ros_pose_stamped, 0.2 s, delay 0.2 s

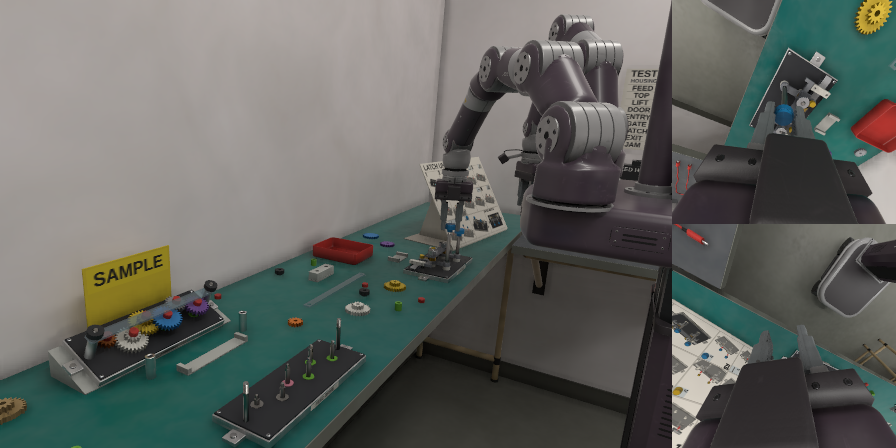R 231 -473 177, 0 0 -100, -66 75 0, 37. L 372 -197 139, 0 0 -100, 95 32 0, 27. Base. Camera -14 1056 450, 50 -83 -24, -85 -52 4
right_pose: {position: {x: 0.2307, y: -0.4731, z: 0.1771}, orientation: {x: -0.355, y: 0.935, z: 0.001, w: 0.001}}
right_gripper: {position: 0.0370}
left_pose: {position: {x: 0.3721, y: -0.1970, z: 0.1394}, orientation: {x: -0.582, y: -0.813, z: 0.002, w: 0.002}}
left_gripper: {position: 0.0268}
base: {forward: 0.0000, left: 0.0000, turn_left: 0.000}

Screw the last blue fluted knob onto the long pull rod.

left_pose: {position: {x: 0.3721, y: -0.1970, z: 0.1353}, orientation: {x: -0.582, y: -0.813, z: 0.002, w: 0.002}}
left_gripper: {position: 0.0213}
base: {forward: 0.0000, left: -0.0001, turn_left: 0.000}
